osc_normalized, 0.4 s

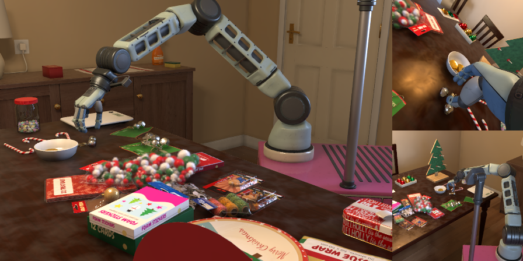R 885 366 62, 0 0 -100, 57 82 0, 34, tips 13 16 104, 20 63 105, 5 63 105, -9 34 55, -18 33 50. Camera 441 1573 387, 10 -96 -26, -99 -11 1

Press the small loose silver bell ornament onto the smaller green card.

[-0.014, 0.008, -0.176, -0.001, 0.001, -0.015, 0.15, 0.000, 0.000, 0.000, 0.000, 0.000, 0.000, 0.000, 0.000, 0.000, 0.000, 0.000, 0.000, 0.000, 0.000, 0.000]
